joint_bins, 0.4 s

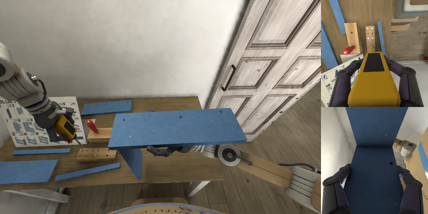R joints 24 29 -64 96 -2 51 -49, 297 15 426, 0 84 54, -100 -1 0, 103, tips 0 -61 146, 0 58 147. L joints 100 52 -102 106 -84 6 144, 370 348 309, 0 -2 -100, -100 0 0, 35, tips 0 26 145, 0 -25 146. Torso joints 687. Base. Camera 94 -2 755, 66 -2 -75, -4 -100 0

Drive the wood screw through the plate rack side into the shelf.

141 79 112 30 128 176 113 177 128 128 128 128 128 128 128 128 128 129 128 128 129 40 128 128 128 128 128 128 128 128 128 128
